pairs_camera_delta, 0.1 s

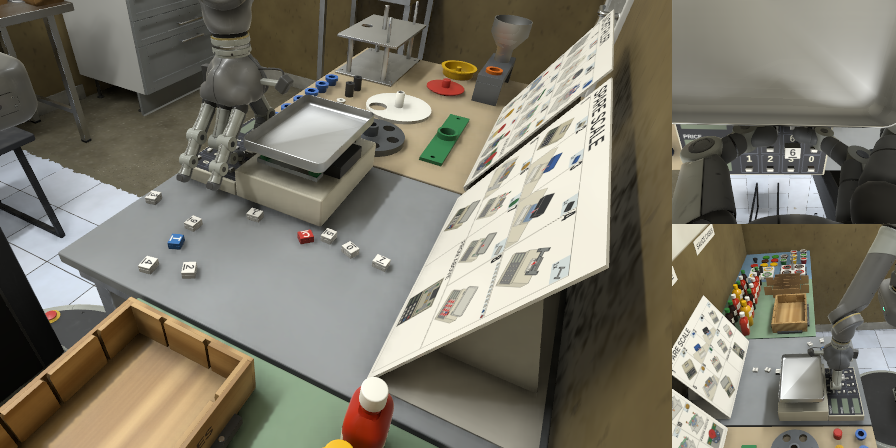R -161 -125 813, 1 82 57, -45 51 -73, 18, tips 0 -20 153, 30 125 157, 0 21 160, -30 125 157. Camera 470, 7 -77 -63

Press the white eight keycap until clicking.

position x=-3 y=+11 z=+4 rotation rx=-0.9 ry=-0.4 rz=+0.6 grip=+5 thumb thumb_x=+0 thumb_y=-5 thumb_z=+7 index index_x=+0 index_y=+0 index_z=+0 middle middle_x=+0 middle_y=+0 middle_z=+0 ring ring_x=+0 ring_y=+0 ring_z=+0
